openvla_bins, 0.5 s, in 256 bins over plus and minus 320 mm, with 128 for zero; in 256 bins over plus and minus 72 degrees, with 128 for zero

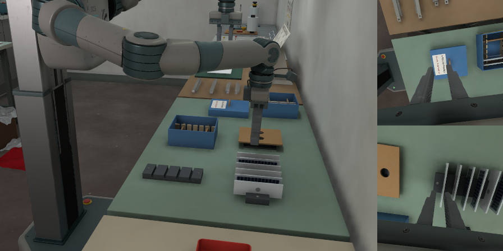R 197 39 1142, -3 92 39, -16 38 -91, 20. L 147 -303 1600, -2 93 37, 99 7 -14, 30. Base. Camera 557, 2 -93 -38

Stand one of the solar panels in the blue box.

128 133 129 128 128 128 40 128 128 128 128 128 128 60 128 128 128
